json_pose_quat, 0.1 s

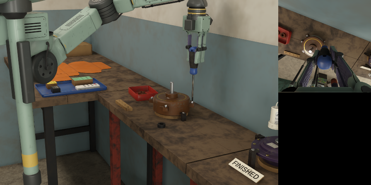R 695 -300 1024, -2 0 -100, -3 -100 0, 31. Base. Camera -400 -1068 1282, 69 66 -28, 69 -72 0
{"arm": {"position": [0.695, -0.300, 1.024], "rotation": [0.001, 1.000, -0.016, -0.008], "gripper": 0.031}, "base": [0.000, 0.000, 0.000]}

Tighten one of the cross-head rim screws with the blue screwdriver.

{"arm": {"position": [0.695, -0.298, 1.024], "rotation": [0.003, 0.971, 0.239, -0.007], "gripper": 0.022}}
